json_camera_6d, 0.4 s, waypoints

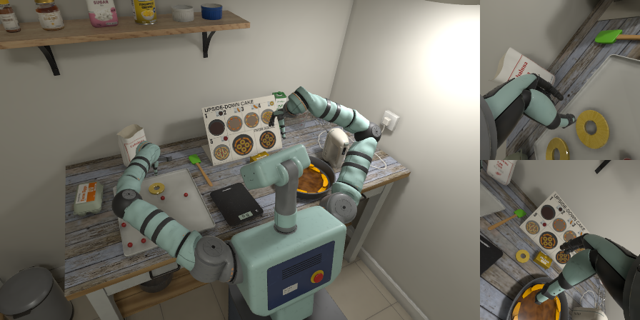R 150 -120 1156, -4 78 62, -43 -57 70, 81, tips 13 -10 103, 18 89 104, 3 90 105. L -384 46 1304, -4 78 62, 31 60 -74, 20, tips 13 -17 104, 13 -62 105, 6 -37 63. Base. Camera 964, 4 -78 -62
{"right": {"position": [0.150, -0.120, 1.156], "rotation": [-0.904, 0.239, -0.355, -0.426, -0.575, 0.699], "gripper": 0.081, "thumb": [0.013, -0.010, 0.103], "index": [0.018, 0.089, 0.104], "middle": [0.003, 0.090, 0.105]}, "left": {"position": [-0.384, 0.046, 1.304], "rotation": [0.948, -0.165, 0.271, 0.315, 0.601, -0.735], "gripper": 0.020, "thumb": [0.013, -0.017, 0.104], "index": [0.013, -0.062, 0.105], "middle": [0.006, -0.037, 0.063]}, "base": [0.000, 0.000, 0.000]}

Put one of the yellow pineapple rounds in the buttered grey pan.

{"right": {"position": [0.144, -0.120, 1.157], "rotation": [-0.904, 0.242, -0.353, -0.427, -0.573, 0.700], "gripper": 0.081, "thumb": [0.013, -0.010, 0.103], "index": [0.018, 0.089, 0.104], "middle": [0.003, 0.090, 0.105]}, "left": {"position": [-0.388, 0.048, 1.307], "rotation": [0.948, -0.169, 0.269, 0.315, 0.598, -0.737], "gripper": 0.020, "thumb": [0.013, -0.016, 0.104], "index": [0.013, -0.062, 0.105], "middle": [0.006, -0.037, 0.063]}, "base": [0.000, 0.000, 0.000]}
